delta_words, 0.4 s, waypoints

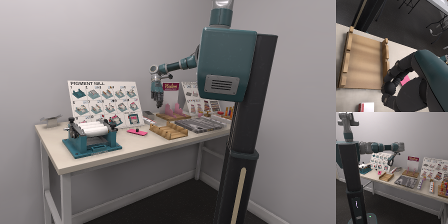R -35 261 1262, 1 100 1, 24 1 -97, 18, tips 14 30 124, 24 62 126, 6 63 125, -10 43 56, -22 42 51. Base. Camera 1213, 2 24 97, 100 -9 0

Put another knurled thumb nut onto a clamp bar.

R left 82 near 129 tipnear 1 ccw 8 close 15t502518495i498489497m500494498r500500500l501499501 B500500500
